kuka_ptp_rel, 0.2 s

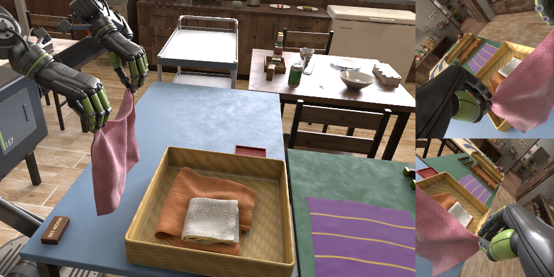R joints 131 52 -83 110 89 -89 53, 441 -195 325, 18 2 -98, 98 10 18, 0, tips 15 44 121, 21 59 125, 4 55 123, -12 54 122, -28 56 109. L joints 120 26 -72 101 83 -90 58, 448 17 321, 16 -5 -99, -93 33 -16, 0, tips 15 -42 123, 21 -57 126, 4 -54 124, -12 -50 122, -28 -53 109. Torso joints 242. Base. Camera 738 -768 667, -9 85 -52, 99 13 5

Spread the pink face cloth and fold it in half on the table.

R: PTP_REL {A1 0.13, A2 -0.69, A3 -0.05, A4 -0.11, A5 -0.06, A6 -0.18, A7 0.43}
L: PTP_REL {A1 -0.15, A2 0.71, A3 0.17, A4 0.43, A5 0.12, A6 0.10, A7 -0.16}
SET_base({forward 0.0, left 12.5, turn_left -0.01})
